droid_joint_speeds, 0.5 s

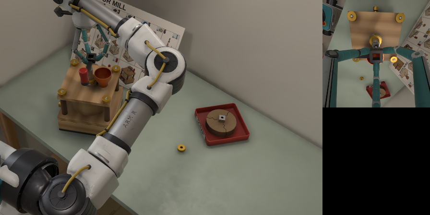R joints 113 7 -82 90 104 -101 92, 564 112 281, 4 -2 -100, 99 -12 4, 28, tips 0 -21 199, 19 11 199, -16 10 198. Torso joints 265. Camera -316 -581 1272, 61 29 -74, 50 -86 7

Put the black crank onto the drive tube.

[0.00, -0.05, -0.08, 0.12, -0.12, 0.03, 0.13, 0.92, 0.000, 0.000, 0.000, 0.000, -0.001, -0.002, -0.003, 0.001, 0.000, 0.000]
